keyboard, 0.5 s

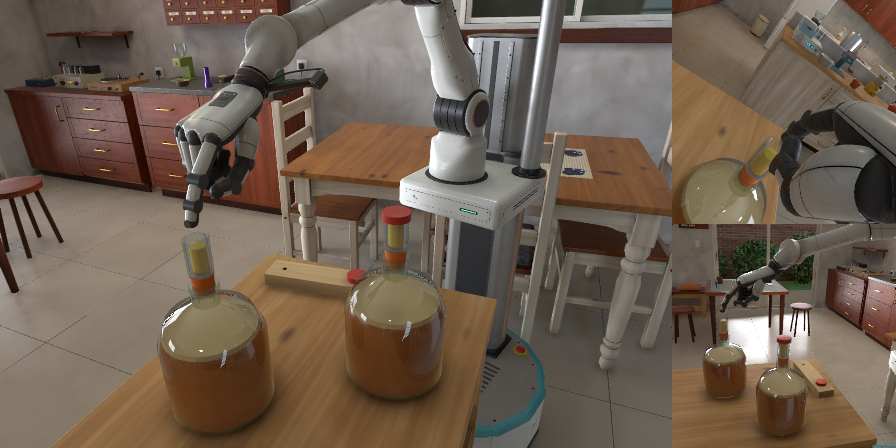R -189 295 696, -10 98 -14, -52 -17 -84, 0, tips 47 111 134, 41 156 172, 8 58 91, -14 53 83, -31 53 77. Base. Camera 1426, -2 43 90, 100 4 0

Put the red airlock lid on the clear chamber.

> a1 f24
